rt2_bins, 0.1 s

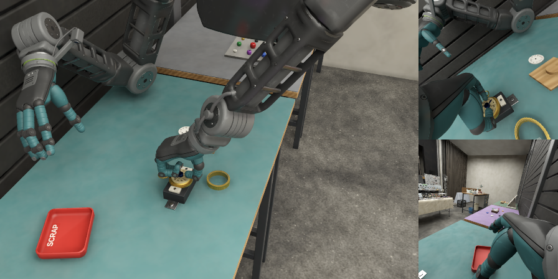R 468 -273 166, 19 50 -84, 95 10 28, 96, tips 15 -12 123, 21 106 124, 4 106 125, -13 107 122. L 368 -86 33, 0 0 -100, 2 100 0, 10, tips 17 -29 106, 18 -64 107, 6 -44 74, -10 -40 66. Base. Camera 956 187 660, -73 -26 -63, -33 94 0

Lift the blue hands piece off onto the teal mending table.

0 128 128 128 128 128 128 0 128 128 128 128 128 128 128 128 128 128 128 128 128 128 128 128 128 128 246 128 128 128 128 129 128 128 128 128 128 128 128 128 128 128
